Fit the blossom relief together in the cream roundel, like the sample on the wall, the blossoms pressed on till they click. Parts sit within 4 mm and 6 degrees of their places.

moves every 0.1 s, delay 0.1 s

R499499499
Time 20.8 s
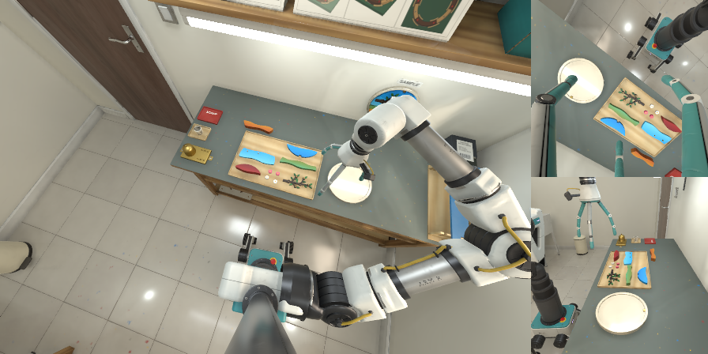C569 R565663313500600500402500520175t500404700i583548700m417548700e624605248

B503504500
B510513500
B519525499
B527537499
B533545499
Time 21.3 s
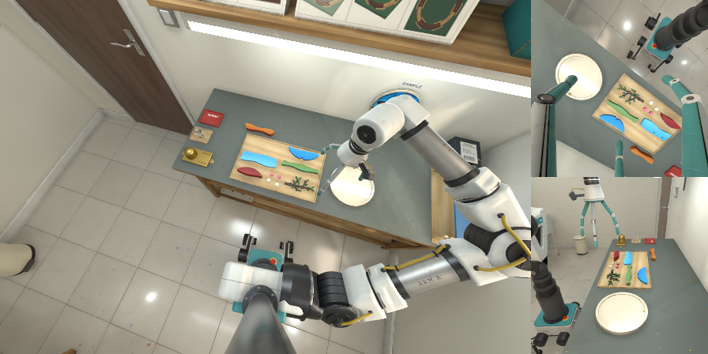C569 R563663314499600500402499520175t500404700i583548700m417548700e621604248

B536549499
B536548499
B533543499
B527534500
B519523500
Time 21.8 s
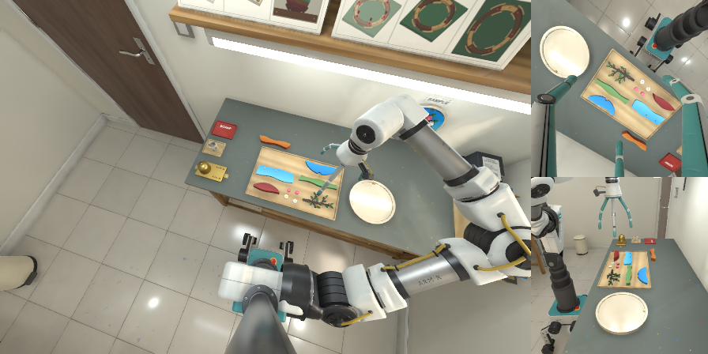C569 R566663313500600500402500520175t500404700i583548700m417548700e626604247

B509511500
hold
hold
hold
hold
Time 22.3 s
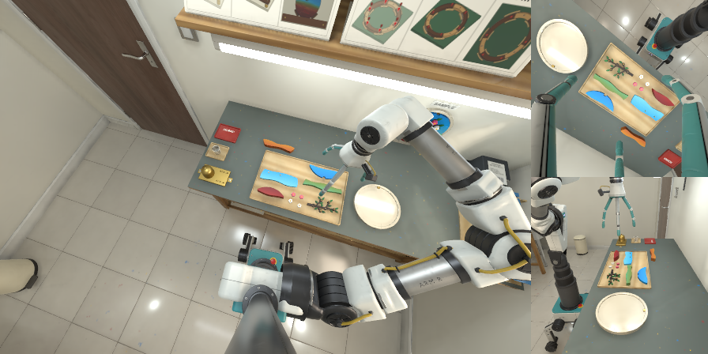C569 R567663313500600500402500520175t500404700i583548700m417548700e625605247

hold
hold
hold
hold
hold
